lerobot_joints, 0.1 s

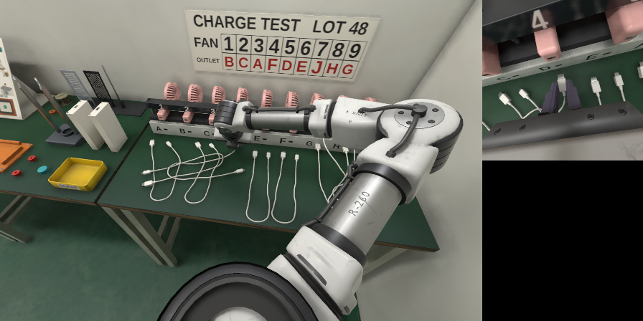R joints 54 106 -104 117 67 -63 83, 787 -9 823, 49 -9 -87, -19 -98 0, 15. Torso joints 555. Base. Camera 248 -3 1344, 66 -2 -75, -4 -100 0
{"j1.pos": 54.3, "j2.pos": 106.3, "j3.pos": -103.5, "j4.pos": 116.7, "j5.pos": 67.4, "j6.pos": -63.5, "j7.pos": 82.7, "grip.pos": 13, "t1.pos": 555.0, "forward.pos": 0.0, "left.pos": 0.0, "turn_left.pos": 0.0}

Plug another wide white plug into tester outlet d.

{"j1.pos": 54.0, "j2.pos": 105.8, "j3.pos": -103.8, "j4.pos": 115.5, "j5.pos": 67.3, "j6.pos": -62.9, "j7.pos": 81.5, "grip.pos": 0, "t1.pos": 555.0, "forward.pos": 0.2, "left.pos": -0.1, "turn_left.pos": 0.0}
